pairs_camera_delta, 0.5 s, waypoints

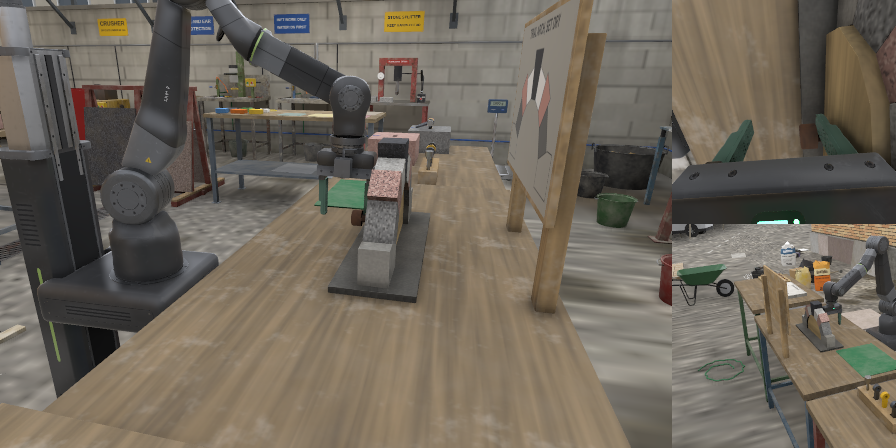R 19 -29 917, -3 94 33, 97 11 -21, 78. Base. Camera 333, 1 -95 -32

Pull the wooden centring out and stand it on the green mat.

position x=-6 y=-1 z=+1 rotation rx=+0.3 ry=+0.2 rz=+0.7 grip=-54 | base forward=+0 left=+0 turn_left=+0.0
